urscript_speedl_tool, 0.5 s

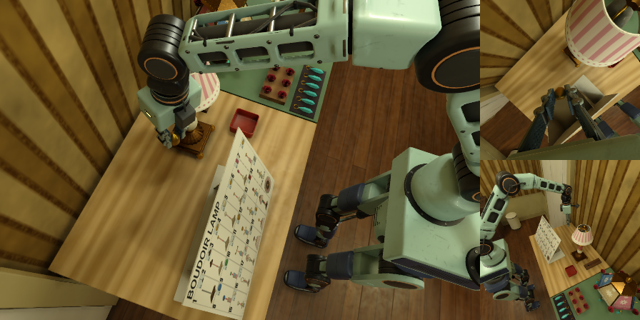R -82 607 336, -6 100 7, 72 -1 69, 25. Base. Camera 929, 10 90 42, 99 -11 0

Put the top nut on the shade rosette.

speedl(in_tool([0.098, 0.094, -0.184, 0.04, 0.01, -0.34]), a=5)
rq_move(216)
set_base([0.000, 0.000, 0.000])
